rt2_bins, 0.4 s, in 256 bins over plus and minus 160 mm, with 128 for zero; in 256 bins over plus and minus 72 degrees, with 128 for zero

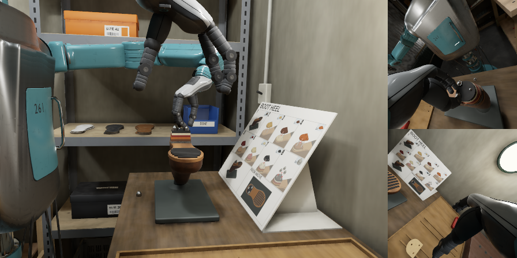R 388 -310 318, 0 0 -100, 100 0 0, 96, tips 15 -12 123, 21 106 124, 4 106 125. L 484 99 209, 0 0 -100, 86 52 0, 18, tips 15 -31 124, 24 -64 125, 7 -64 125. Base. Camera 308 -702 314, 24 96 -15, 97 -24 2

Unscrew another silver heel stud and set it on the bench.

0 128 128 128 128 128 128 0 128 128 128 128 128 128 128 128 128 128 128 122 128 128 128 204 128 128 128 128 128 128 128 129 128 128 128 128
